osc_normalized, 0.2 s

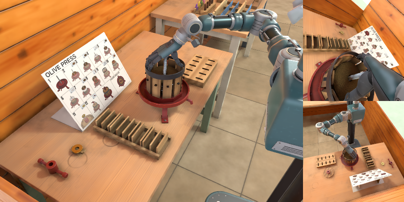R 517 -263 206, 1 -5 -100, 82 58 -2, 96, tips 16 -26 114, 22 129 107, 4 130 108, -13 130 105, -30 124 85. Base. Camera 253 630 838, 26 -70 -67, -93 -36 1

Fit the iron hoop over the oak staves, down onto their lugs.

[0.006, 0.004, 0.003, 0.000, 0.000, 0.000, -1.00, -0.019, 0.101, 0.079, -0.013, -0.042, 0.023, 0.003, -0.024, 0.012, 0.019, -0.050, 0.036, 0.003, -0.006, 0.003, 0.000, 0.000, 0.000]
